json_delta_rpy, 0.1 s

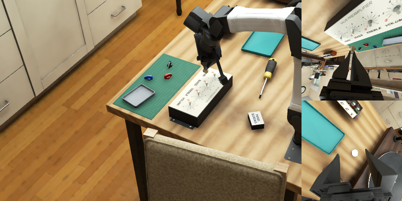R 311 -302 120, 61 3 -79, 62 -65 44, 75. L 418 227 136, 38 -41 -83, 79 61 6, 8. Camera -116 1414 1181, 40 -62 -67, -88 -46 -10

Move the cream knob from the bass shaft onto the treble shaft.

{"left": {"position": {"x": -0.7, "y": 1.4, "z": 0.0}, "rotation": {"roll": -0.2, "pitch": 0.0, "yaw": -0.4}, "grip": 0.04}}
